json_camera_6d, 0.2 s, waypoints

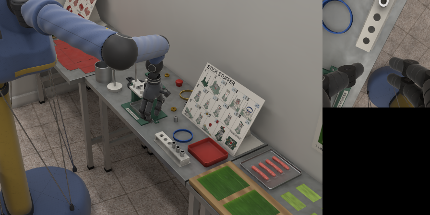R -40 34 2053, -4 83 56, -58 44 -69, 41, tips 0 -33 177, 15 30 178, -15 30 178. Base. Camera 1330, 1 -83 -56
{"arm": {"position": [-0.040, 0.034, 2.053], "rotation": [0.814, 0.353, -0.461, -0.579, 0.435, -0.689], "gripper": 0.041, "thumb": [0.000, -0.033, 0.177], "index": [0.015, 0.030, 0.178], "middle": [-0.015, 0.030, 0.178]}, "base": [0.000, 0.000, 0.000]}

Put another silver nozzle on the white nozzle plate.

{"arm": {"position": [-0.004, 0.072, 2.035], "rotation": [0.778, 0.369, -0.509, -0.628, 0.423, -0.653], "gripper": 0.040, "thumb": [0.000, -0.032, 0.177], "index": [0.015, 0.031, 0.178], "middle": [-0.015, 0.031, 0.178]}, "base": [0.000, 0.000, 0.001]}
